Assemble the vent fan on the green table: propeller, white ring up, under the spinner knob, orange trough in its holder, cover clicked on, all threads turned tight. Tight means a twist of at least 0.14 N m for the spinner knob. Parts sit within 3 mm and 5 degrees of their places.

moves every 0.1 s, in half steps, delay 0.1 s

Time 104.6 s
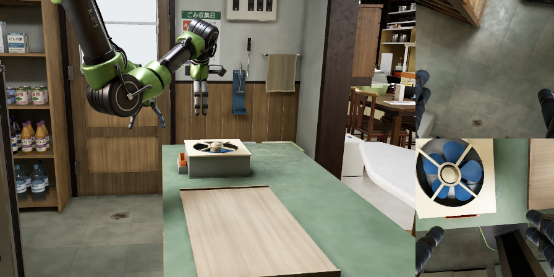C515 R495555552500600498512498401100t500441645i512558647m488558647e446536476 L435596674500600500407500464126t500575645i512426647m488426647e412522606

hold
hold
hold
hold
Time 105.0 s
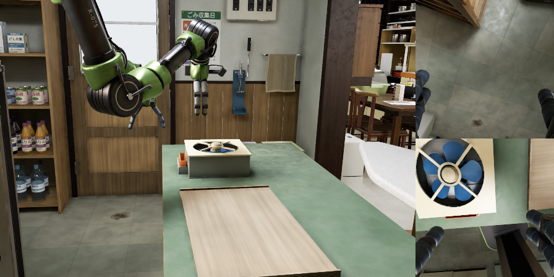C515 R495555552500600498512498401100t500441645i512558647m488558647e446536476 L435596674500600500407500464126t500575645i512426647m488426647e412522606

done
